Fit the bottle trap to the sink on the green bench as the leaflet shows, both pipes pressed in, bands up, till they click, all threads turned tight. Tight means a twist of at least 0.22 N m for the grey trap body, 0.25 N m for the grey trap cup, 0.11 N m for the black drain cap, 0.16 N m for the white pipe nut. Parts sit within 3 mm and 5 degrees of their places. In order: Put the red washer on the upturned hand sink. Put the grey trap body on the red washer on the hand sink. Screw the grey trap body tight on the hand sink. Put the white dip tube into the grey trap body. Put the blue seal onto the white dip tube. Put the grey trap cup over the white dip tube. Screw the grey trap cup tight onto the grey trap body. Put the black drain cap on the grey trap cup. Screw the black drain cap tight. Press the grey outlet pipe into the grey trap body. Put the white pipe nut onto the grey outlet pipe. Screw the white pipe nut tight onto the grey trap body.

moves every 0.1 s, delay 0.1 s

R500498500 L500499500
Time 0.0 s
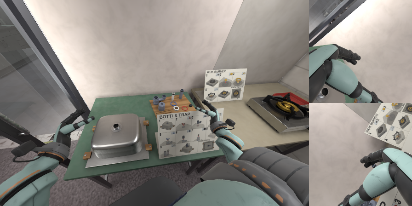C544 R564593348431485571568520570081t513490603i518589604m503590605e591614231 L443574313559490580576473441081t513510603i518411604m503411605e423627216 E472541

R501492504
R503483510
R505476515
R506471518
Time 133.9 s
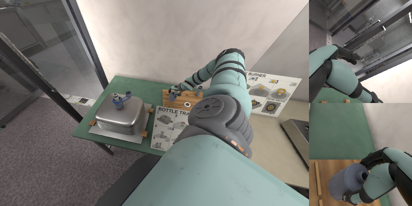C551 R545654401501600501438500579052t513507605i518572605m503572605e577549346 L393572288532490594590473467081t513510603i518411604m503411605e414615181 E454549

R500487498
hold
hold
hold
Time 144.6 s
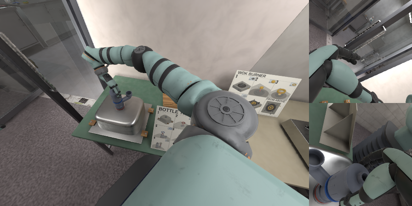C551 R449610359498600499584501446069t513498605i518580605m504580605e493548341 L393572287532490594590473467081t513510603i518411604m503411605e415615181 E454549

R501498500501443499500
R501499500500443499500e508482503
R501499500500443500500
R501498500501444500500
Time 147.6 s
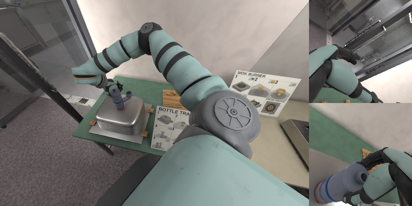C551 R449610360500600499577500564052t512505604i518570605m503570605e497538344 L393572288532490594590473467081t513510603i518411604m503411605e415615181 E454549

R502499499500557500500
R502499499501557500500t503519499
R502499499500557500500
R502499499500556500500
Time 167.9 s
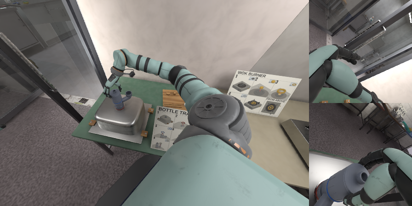C551 R449612358500600500425500434058t509503604i520573606m505574606e533574353 L393572288532490594590473467081t513510603i518411604m503411605e415615181 E454549

Rt502492500i499508500m499507500
Rt503495500i498506500m499504500
Rt503499500
R501497499
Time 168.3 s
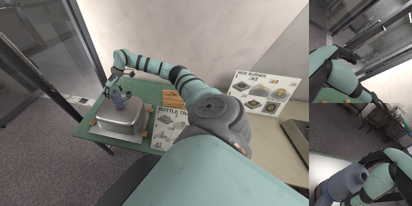C551 R449612358500600500424500435070t512497604i518580606m504580606e533574353 L393572287532490594590473467081t513510603i518411604m503411605e415615181 E454549

R501485499
R501471499e497490503
R501464499
R502463501501498501500
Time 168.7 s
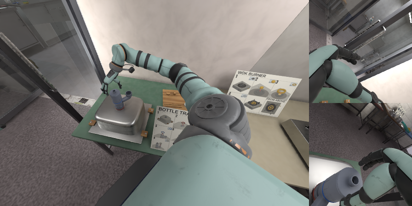C551 R449602358500600500424500434069t512498604i518580606m504580606e533570354 L393572287532490594590473467081t513510603i518411604m503411605e415615181 E454549

R510468509504490504500
R520477520508482507500
R530487529511478507500
R536495533513478505500
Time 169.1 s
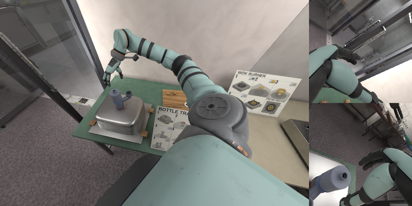C551 R456592367490599510442503419069t512498604i518580606m504580606e538562356 L393572287532490594590473467081t513510603i518411604m503411605e415615181 E454549

R539500533514480503500
R541502532515481501500
R542503530514482499500
R544503528514483497500
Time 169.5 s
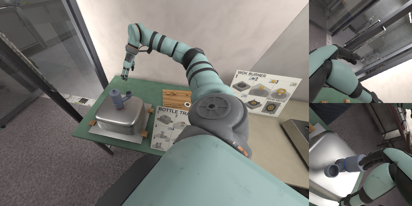C551 R473593382481595526467519408069t512498604i518580606m504580606e548555356 L393572287532490594590473467081t513510603i518411604m503411605e414615181 E454549

R545504526514484494500
R546504524513485492500
R546504522512486491500
R547505520511486490500
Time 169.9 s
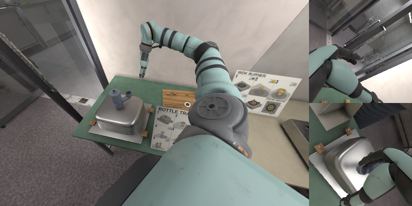C551 R493595394482590540492539408069t512498604i518580606m504580606e557548354 L393572287532490594590473467081t513510603i518411604m503411605e414615181 E454549

R549506518509487489500
R549507516508487487500
R550507513507487486500
R550508511505488486500
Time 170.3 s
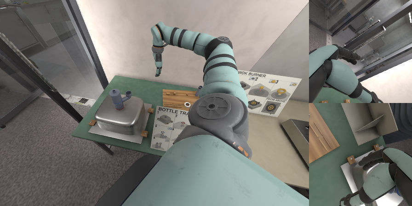C551 R515598402488587547518549415069t512498604i518580606m504580606e565544351 L393572287532490594590473467081t513510603i518411604m503411605e414614181 E454549

R550509509504488486500
R551509507502488486500
R551510505500488485500
R551511503499488485500
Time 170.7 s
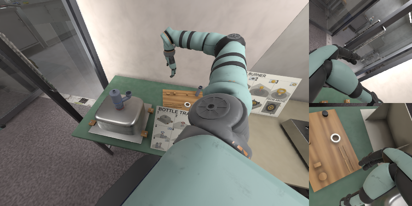C551 R537602406497587548543545422069t512498604i518580606m504580606e571541348 L393572288532490594590473467081t513510603i518411604m503411605e414615181 E454549

R551512501497488486500
R551513499496487487500
R550515496495487488500
R549516494493487488500
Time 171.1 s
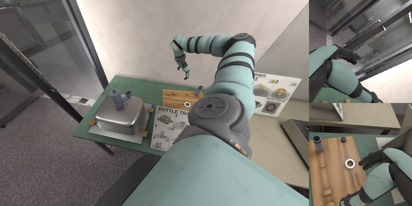C551 R559609406504590543565530430069t512498604i518580606m504580606e577540345 L393572288532490594590473467081t513510603i518411604m503411605e414615181 E454549

R548517493492487489500
R547518491491486491500
R546520489490486493500
R544522487490486494500
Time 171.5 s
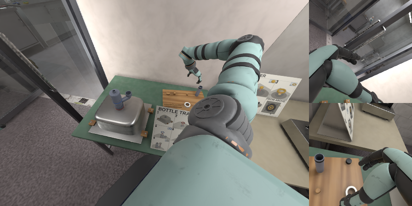C551 R580618402509595531581511443069t512498604i518580606m504580606e581540342 L393572288532490594590473467081t513510603i518411604m503411605e414614181 E454549

R543524486490486496500
R541526485490486497500
R538529485490485498500
R536532485490485500500
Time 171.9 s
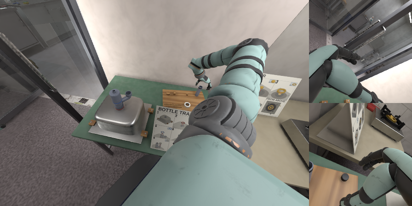C551 R598631396508598518593499462069t512498604i518580606m504580606e584542341 L393572288532490594590473467081t513510603i518411604m503411605e414614181 E454549

R533536485490486501500
R529538485491486502500
R524539487493487503500
R518538490494488503500
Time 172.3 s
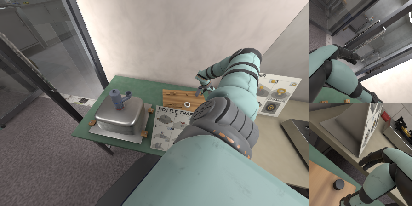C551 R611649390503600504598498483069t512498604i518580606m504580606e585551341 L393572288532490594590473467081t513510603i518411604m503411605e414614181 E454549

R511532493496491502500
R505524495498494501500
R502512497
R500502499
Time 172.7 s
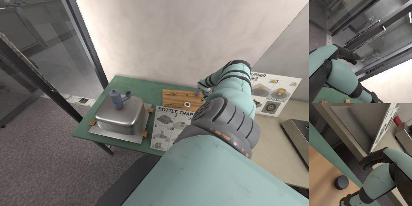C551 R614660388500600500600500493069t512498604i518580606m504580606e584560341 L393572288532490594590473467081t513510603i518411604m503411605e414614181 E454549

hold
hold
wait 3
R499498499
hold
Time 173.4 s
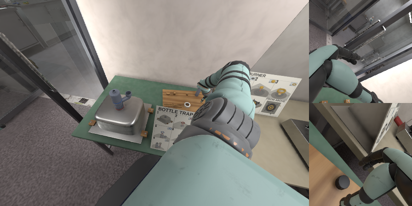C551 R614660388500600500600500492069t512498604i518580606m504580606e584560341 L393572288532490594590473467081t513510603i518411604m503411605e414614181 E454549

hold
hold
R505510499500499501500t500506500i500496500m500495500
R509521499t500511500i500490500m500489500
R507522498t500510500i500489500
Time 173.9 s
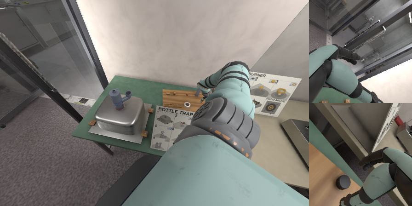C551 R616664388500600500600500493064t513501605i518578606m504577606e583566341 L393572288532490594590473467081t513510603i518411604m503411605e414615181 E454549

R504519498t500507500i500496500m500498499
R502516499t500501500m500498500
R501513499t500502500i500498500m500498500
R500506499t501513499i499490499m500494499
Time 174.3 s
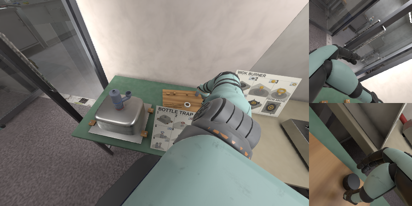C551 R617672388499600499600501493049t513509605i518571606m504571605e580575340 L393572288532490594590473467081t513510603i518411604m503411605e414614181 E454549

Rt500501500i500499500m500499500
Ri500501500
hold
Rt500503500i500496500m500497500
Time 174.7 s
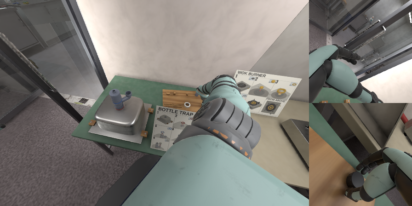C551 R617674388500600500600500493044t513512605i518568606m504568605e580575340 L393572288532490594590473467081t513510603i518411604m503411605e414614181 E454549

Rt500510500i500490500m500491500
Rt500512500i500488500m500488500
Rt500511500i500489500m500488500
Rt500503499i500497499m500499499
